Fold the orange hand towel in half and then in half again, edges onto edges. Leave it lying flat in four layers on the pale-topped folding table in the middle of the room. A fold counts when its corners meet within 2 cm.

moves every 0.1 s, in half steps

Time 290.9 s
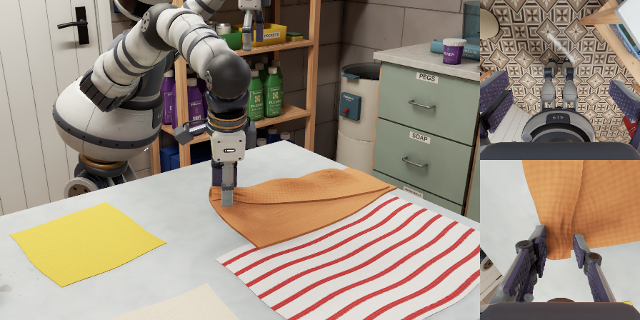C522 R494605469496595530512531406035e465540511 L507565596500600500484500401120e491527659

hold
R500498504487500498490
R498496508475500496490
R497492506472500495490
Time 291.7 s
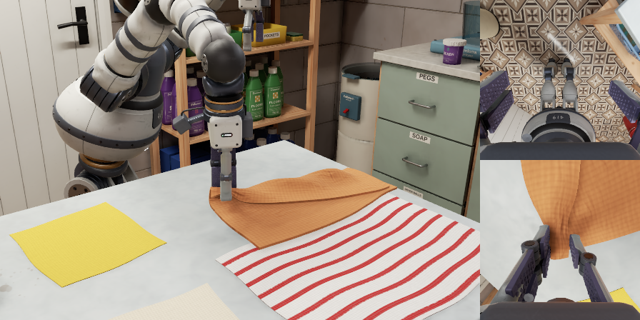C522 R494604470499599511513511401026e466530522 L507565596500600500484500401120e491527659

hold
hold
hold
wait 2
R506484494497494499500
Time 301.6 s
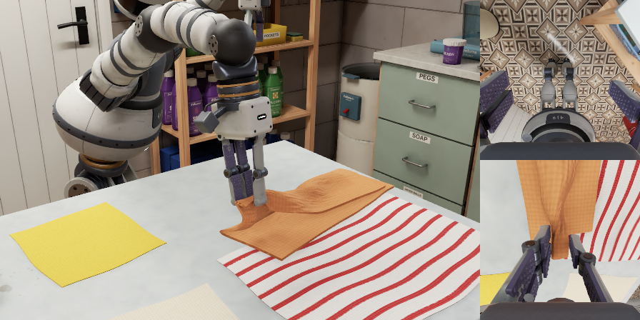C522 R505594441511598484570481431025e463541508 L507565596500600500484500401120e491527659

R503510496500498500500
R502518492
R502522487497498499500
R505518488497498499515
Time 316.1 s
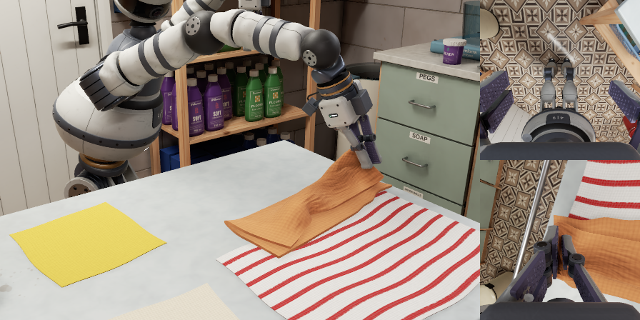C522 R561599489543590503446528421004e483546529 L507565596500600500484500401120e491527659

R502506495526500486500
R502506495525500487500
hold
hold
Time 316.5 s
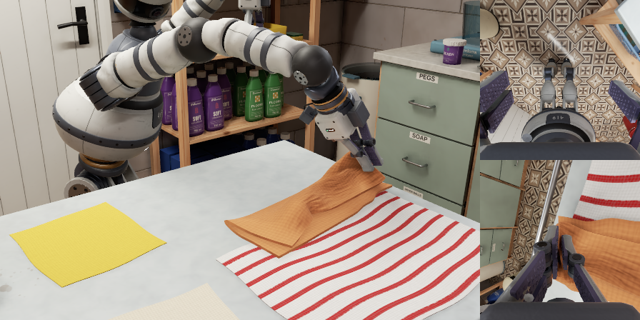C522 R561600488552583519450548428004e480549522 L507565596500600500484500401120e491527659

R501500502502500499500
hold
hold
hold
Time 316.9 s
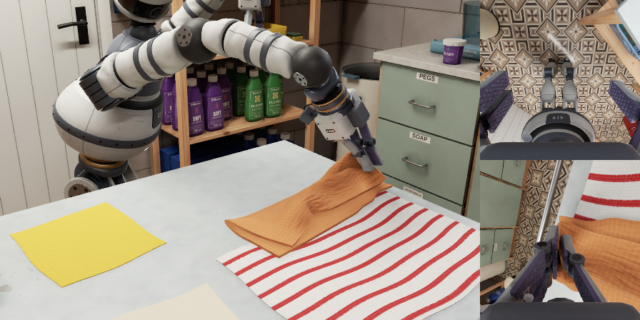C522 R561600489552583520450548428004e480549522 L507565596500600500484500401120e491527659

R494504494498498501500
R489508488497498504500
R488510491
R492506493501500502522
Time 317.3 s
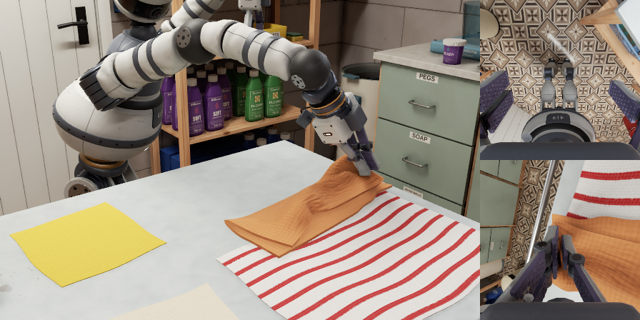C522 R559602487551584519450547427004e480549521 L507565596500600500484500401120e491527659

R496502497501500502500
hold
hold
hold
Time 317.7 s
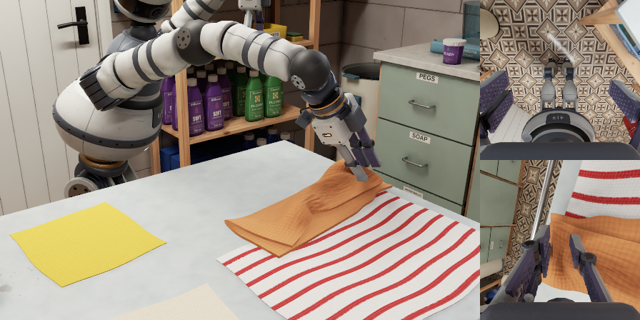C522 R559602486550584520450547427026e480550520 L507565596500600500484500401120e491527659

hold
R500498500500500500528
R500494500
R501488502497500499519
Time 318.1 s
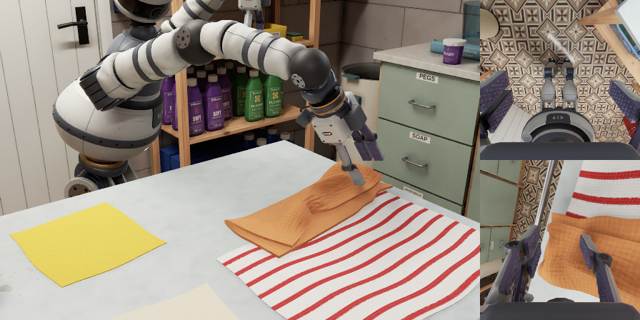C522 R559601487550584520450547427054e480549520 L507565596500600500484500401120e491527659

R501476502487502505500
R498466501479504512500
R497460499473506513500
R496462497472506511500
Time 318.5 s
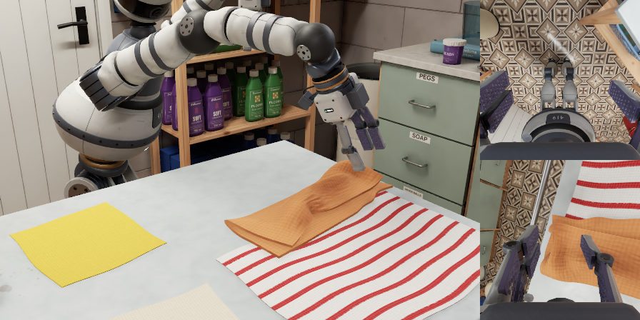C522 R559594487544590504445531422056e481545526 L507565596500600500484500401120e491527659

R497476499483504507500
R500490500495502503500
hold
hold
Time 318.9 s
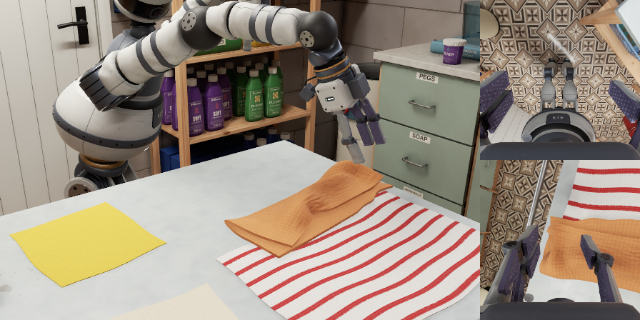C522 R559591486542591499443525422056e482544529 L507565596500600500484500401120e491527659

R494512485492504502494
R491524471484508504500
R490532465481510506500
R490534465481510506500
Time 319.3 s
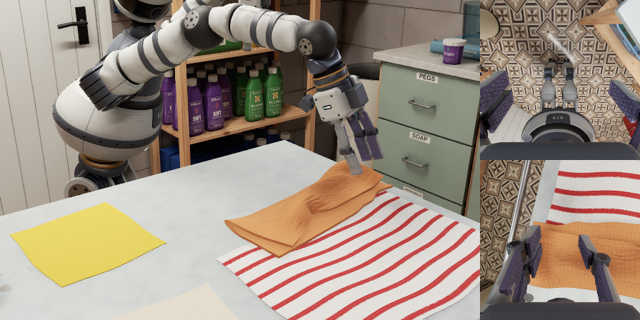C522 R557597481538591487438515423050e483544532 L507565596500600500484500401120e491527659

R493534474486508503500
R495532487492504502500
R497530495496502500500
R499528498
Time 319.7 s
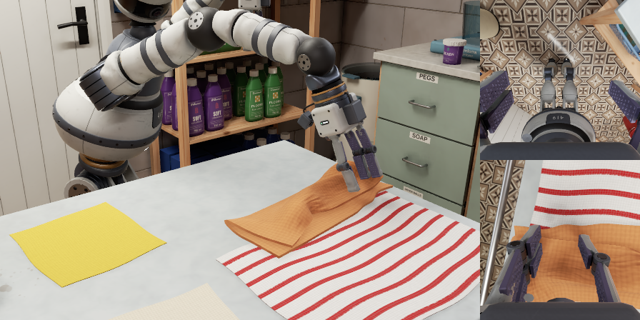C522 R556604478537591480435510424050e484545534 L507565596500600500484500401120e491527659

R500516500498500501500
hold
hold
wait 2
R501502502
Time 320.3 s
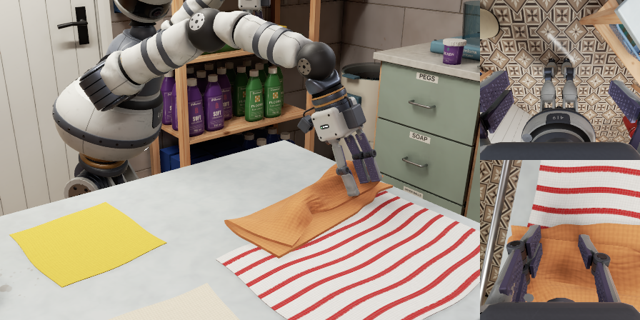C522 R556605478537591480435509424050e485546534 L507565596500600500484500401120e491527659

R503506501502500499500
R503508501
hold
R500504500
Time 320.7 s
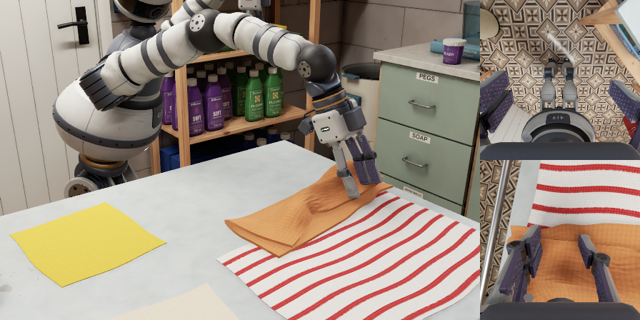C522 R556606478537591481435510424050e485546534 L507565596500600500484500401120e491527659

R500504500
hold
R500504500
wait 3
R500502496
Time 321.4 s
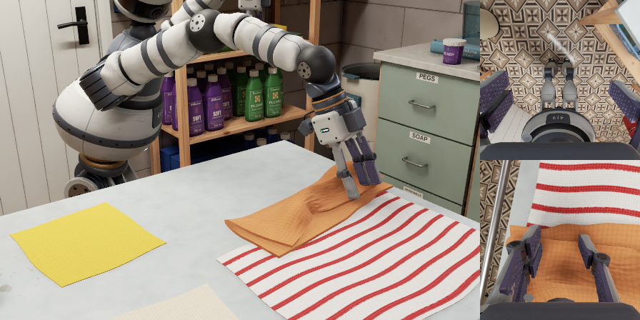C522 R556607478537591480435510424050e485546534 L507565596500600500484500401120e491527659

R499502489
R499502485
R498502483
R498502483
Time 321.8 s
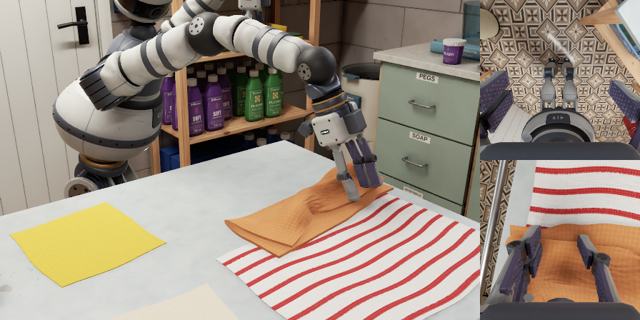C522 R556607476537591481435510424050e485547532 L507565596500600500484500401120e491527659

R499500485
hold
R500502496
hold
hold
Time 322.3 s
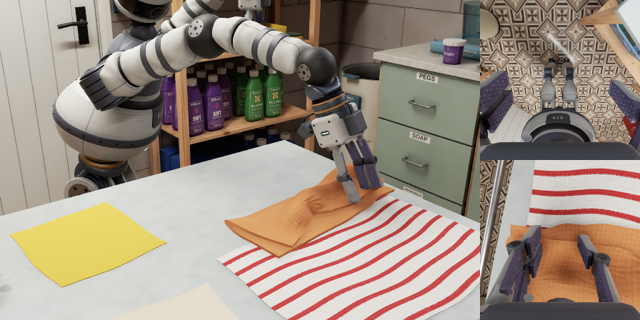C522 R555607474537591481435510424050e484548530 L507565596500600500484500401120e491527659

R502502504
R502502508
R501502515
R502502517
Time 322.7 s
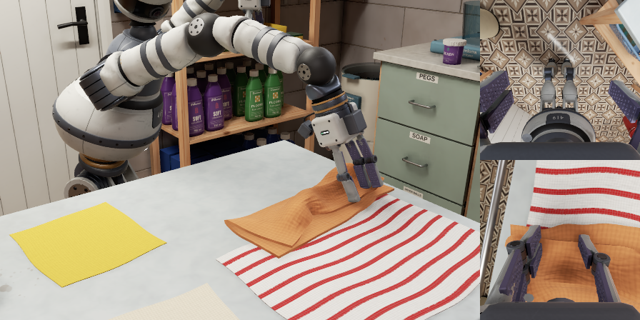C522 R555607475537591480435510424050e484547532 L507565596500600500484500401120e491527659

R502502517
R503502514
R502500508
R502494504
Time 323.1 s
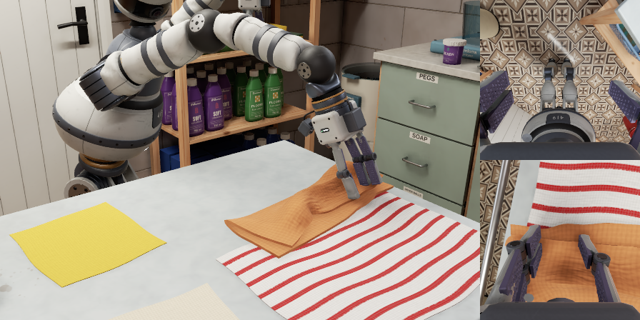C522 R556607478537591480435510424050e485546534 L507565596500600500484500401120e491527659

R501476502
R499456498502504499506
R493450492505516497500
R488454486511530496500
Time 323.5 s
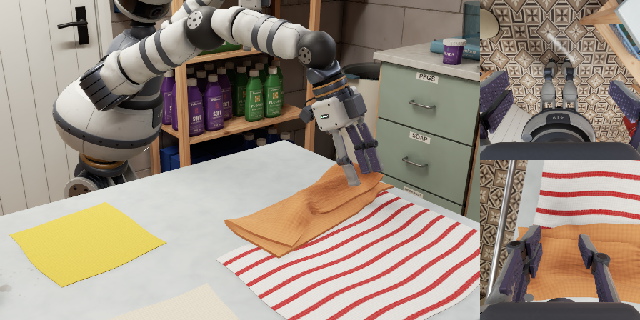C522 R555599477537591480432512428050e483544533 L507565596500600500484500401120e491527659

R481466478517544493500
R477476474520552491500
R476486472520556491500
R476492472521558493500
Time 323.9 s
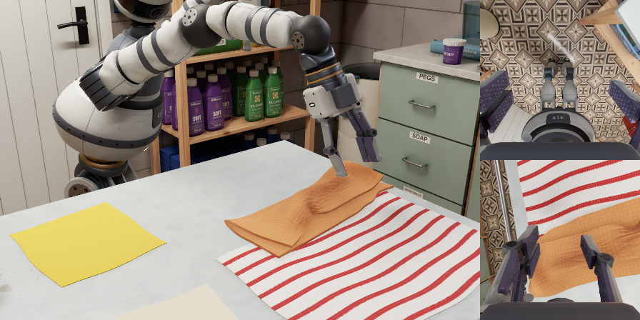C522 R551593472535591480412525460056e482543531 L507565596500600500484500401120e491527659

R476498472521558493500
R475500471520560491500
R475500471519560489500
R476500472519560489500
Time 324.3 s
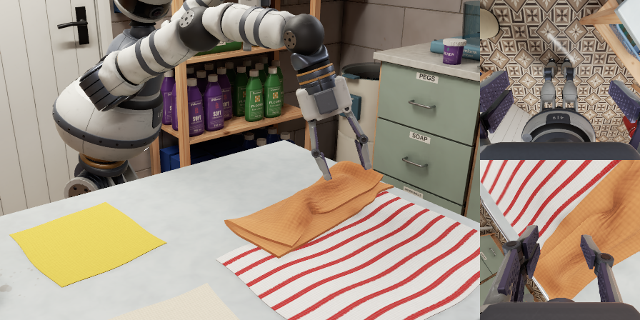C522 R545593466532592479406534506056e481544527 L507565596500600500484500401120e491527659

R474500473518558492500
R474502473518558492500
R476502472518560490500
R476500472518560490500
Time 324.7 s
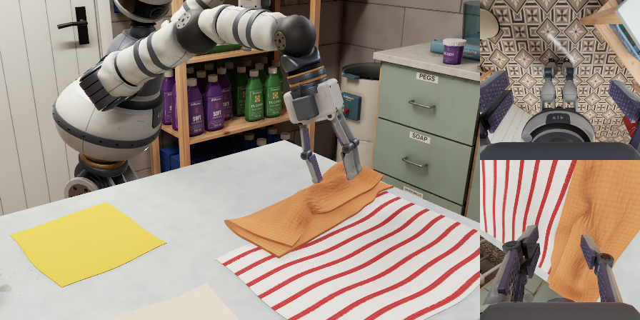C522 R540593460529593478421536550056e480545524 L507565596500600500484500401120e491527659

R475500471517560489500
R475502471517560489500
R476500472515560490500e500510488
R476500472515560490500
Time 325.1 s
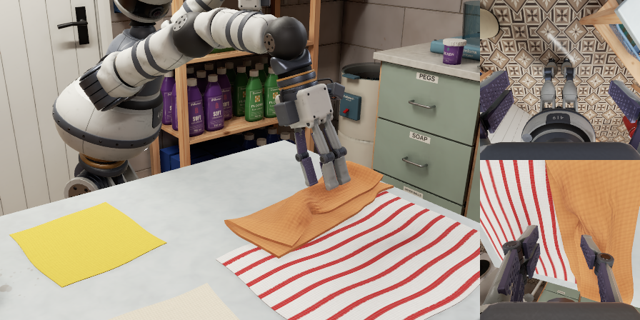C522 R535593455527594478450533580056e479546521 L507565596500600500484500401120e491527659

R476500472514560488500
R474502473514558488500
R476500472513558486500
R476500472513560486500
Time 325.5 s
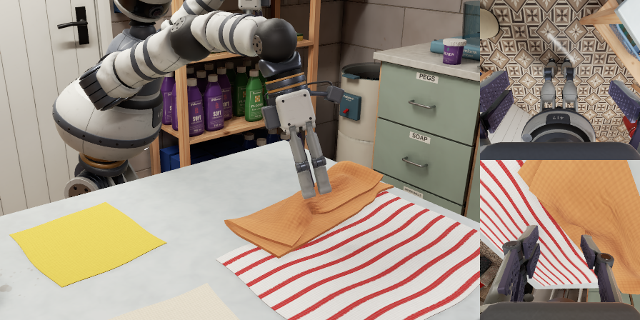C522 R529593449525594476492527596056e477547518 L507565596500600500484500401120e491527659

R476502472513560486500
R476504472511558487500
R476516472512558489500
R478528476512554489500
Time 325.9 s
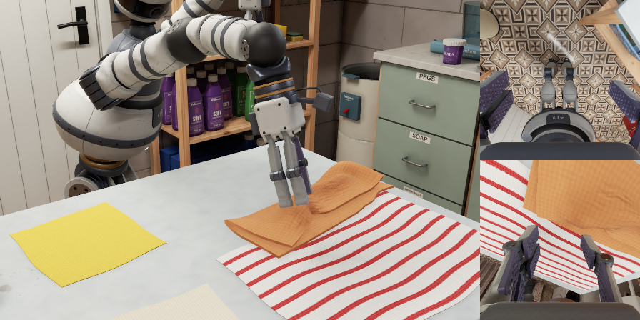C522 R523594442523594474543515589056e476548516 L507565596500600500484500401120e491527659

R481536478513548491500
R482536480510542492500
R491522487504524495500
R496508497502508499500
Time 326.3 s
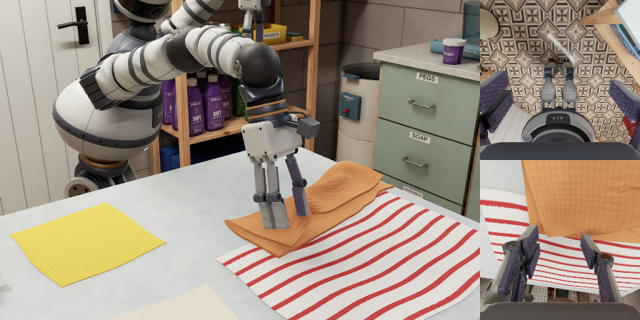C522 R519601438521594474567506574056e476552513 L507565596500600500484500401120e491527659

hold
hold
R500502500500498500500
R496510497501488502500
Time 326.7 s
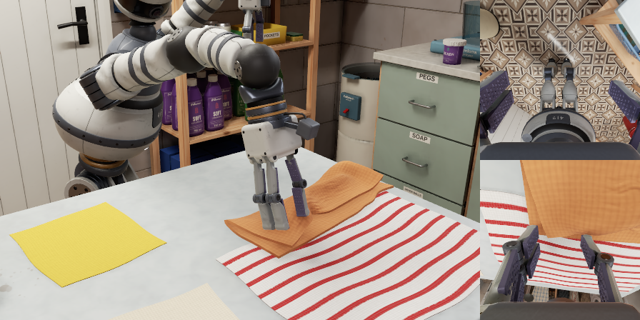C522 R519601439521594474567505574056e476552513 L507565596500600500484500401120e491527659

R492520498499480503500
R492522498499480503500
R496516500499486503500
R497510499
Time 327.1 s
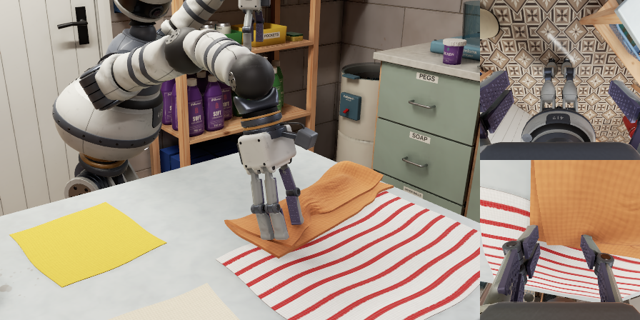C522 R518605438522595477557507582056e475552512 L507565596500600500484500401120e491527659

R498508501500498500494
R500504500
R500500500
hold
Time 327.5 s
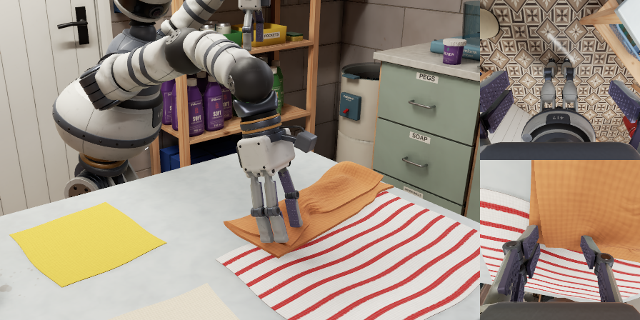C522 R518606438522595477556507582056e475552512 L507565596500600500484500401120e491527659

hold
R500502500
R500504500
R500506500
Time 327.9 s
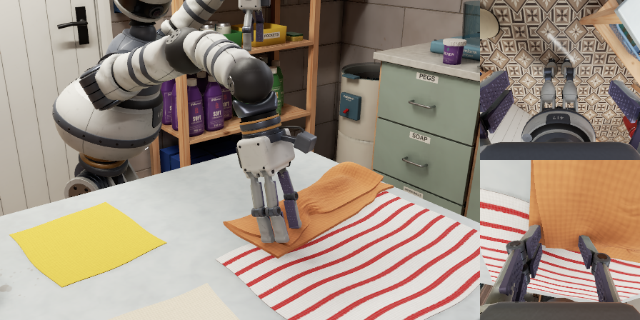C522 R518606438522595477556507582050e476552512 L507565596500600500484500401120e491527659

R500506500
hold
hold
R500504500
hold
R500504500
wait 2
R500506500
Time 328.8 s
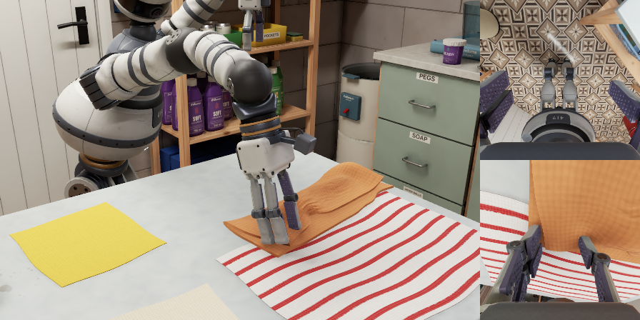C522 R518607438523595477556507582050e476552513 L507565596500600500484500401120e491527659

hold
R499504498
R499504498
hold
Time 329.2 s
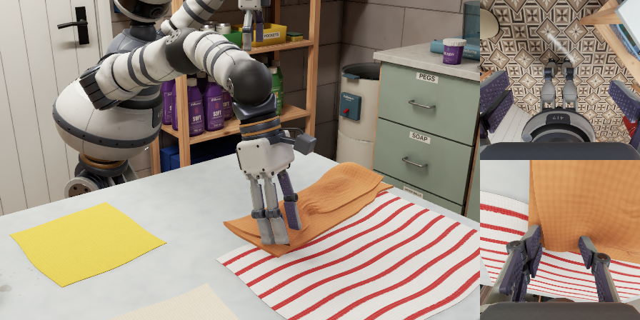C522 R518607438523595477556506582050e476552512 L507565596500600500484500401120e491527659

hold
R500506500
hold
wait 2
R499504498
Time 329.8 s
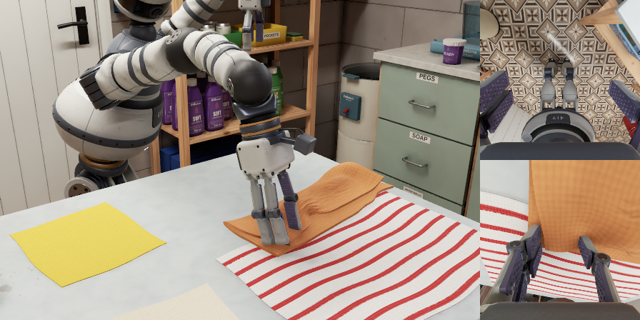C522 R518607438523595477556506582050e476552513 L507565596500600500484500401120e491527659

hold
hold
R500506500
hold
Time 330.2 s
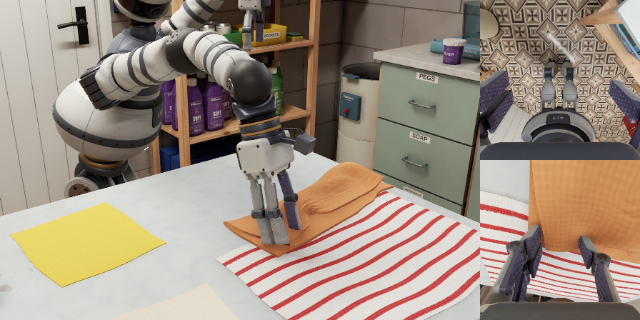C522 R518607438523595477556506582050e476552513 L507565596500600500484500401120e491527659

hold
hold
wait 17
R500504500501500502491
R501504502
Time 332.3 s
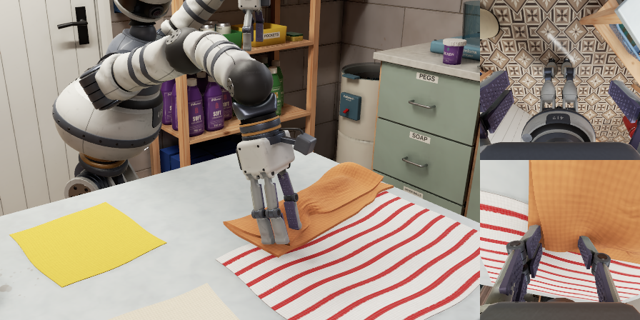C522 R518607439523595477556506582050e476552512 L507565596500600500484500401120e491527659

R502506504499500503490
R503506505496500502500
R506504506496500502500
R503504505497502504490
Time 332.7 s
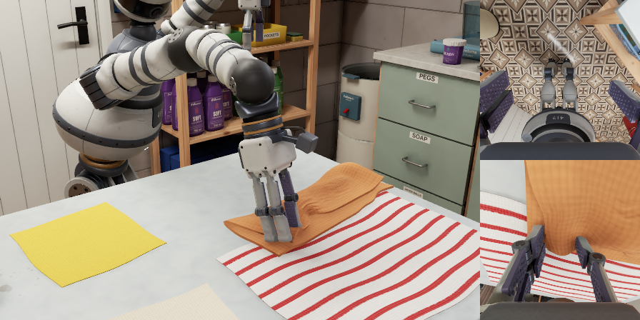C522 R518607439522595476556507582041e477552514 L507565596500600500484500401120e491527659

R506508506496500505490
R503508505496500505490
R504506507497500504490
R504506507498500501490
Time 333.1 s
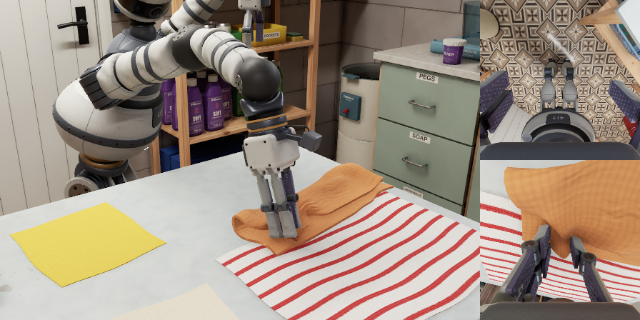C522 R520607441520594474556511582025e478551517 L507565596500600500484500401120e491527659

R504506507500500500490
R506508511503500501490
R508508511503500501492
R507506508500500500494
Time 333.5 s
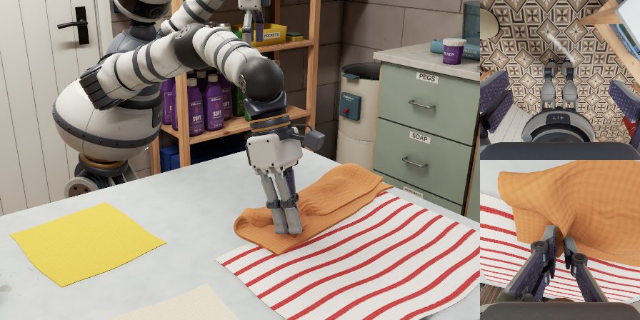C522 R521607443520594474557510582009e479551518 L507565596500600500484500401120e491527659

R503504505
hold
hold
R500484496504506498500
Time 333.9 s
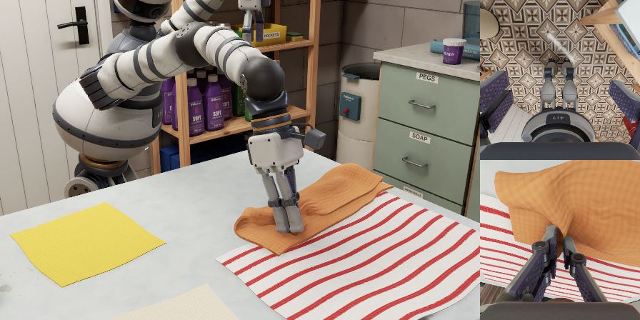C522 R521607444520594474556511582007e480550519 L507565596500600500484500401120e491527659

R501468493505512497500
R499458487503516494500
R499456482501518490500
R499460478499518489500
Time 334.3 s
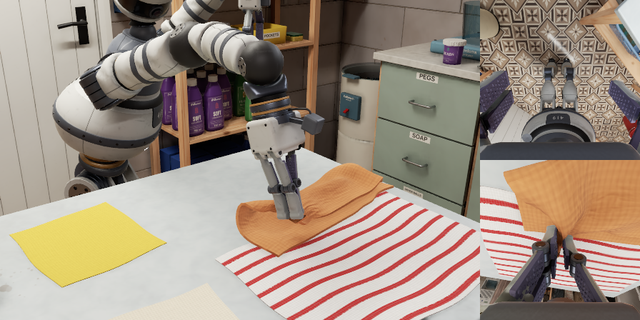C522 R521600442521594474564507577007e477550515 L507565596500600500484500401120e491527659

R499466478496516489500
R499480485498510492500
hold
hold
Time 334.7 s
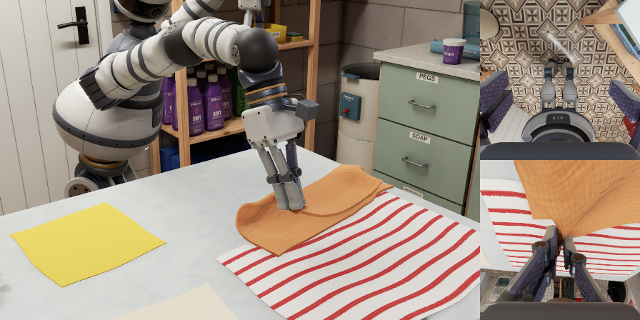C522 R521594438525592471571503570007e475549514 L507565596500600500484500401120e491527659

hold
hold
R499498498497502499500
R497498495
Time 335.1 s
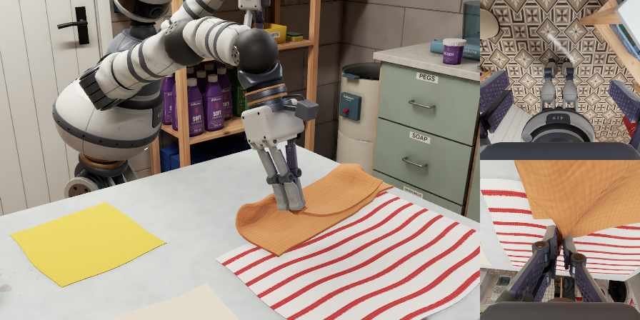C522 R521594438525592470572504570007e475548514 L507565596500600500484500401120e491527659

R498498492497500499500
R497498490
hold
hold
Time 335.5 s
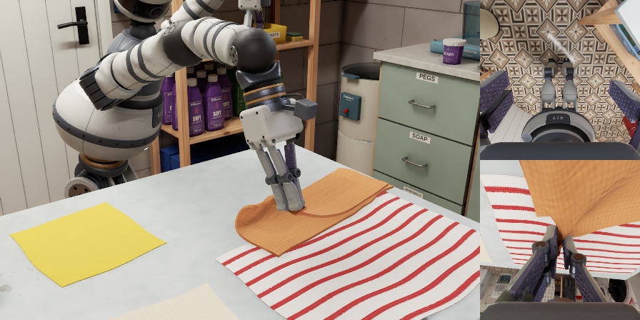C522 R521594436525592469571504570007e474549514 L507565596500600500484500401120e491527659

hold
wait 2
R494506506495502512500
R491514512490502524500
R490516515488502527500
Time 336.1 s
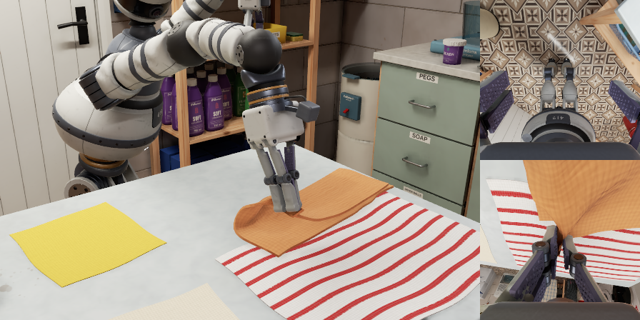C522 R519595437517592466571512569007e477549516 L507565596500600500484500401120e491527659

R490516515486504528500
R492520511484504529500
R497522506483502528500
R499522503480502527500
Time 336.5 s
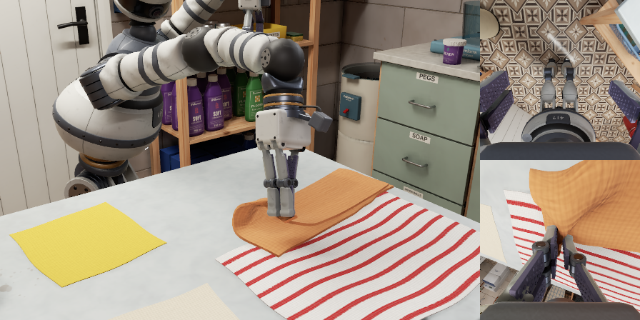C522 R518599440498589455568534565007e483554522 L507565596500600500484500401120e491527659

R503520501479502525500
R504520500479502523500
R503518501481502520500
R501512502489500513500
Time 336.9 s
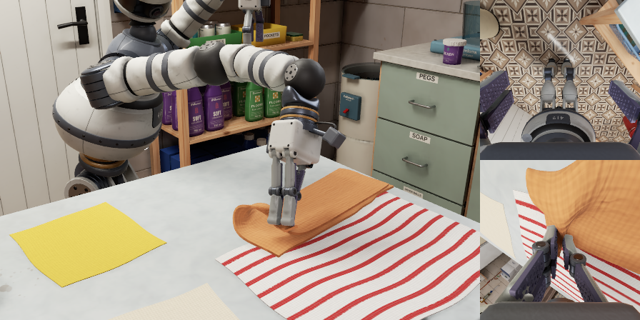C522 R518603440484581444562553559007e488562527 L507565596500600500484500401120e491527659

R500504500
hold
hold
hold
R501498497500498500517
